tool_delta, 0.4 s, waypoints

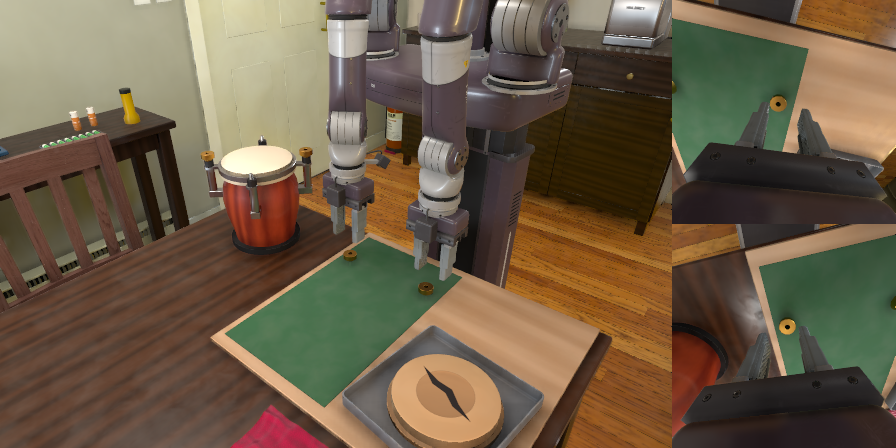R 11 519 844, 0 100 0, 74 0 -67, 42. L 163 521 718, 1 100 1, 75 0 -66, 42. Base. Camera 597, -1 51 86, 100 3 0

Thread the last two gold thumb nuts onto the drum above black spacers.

R498506540499499499500 L496490537500499501500 B500500500
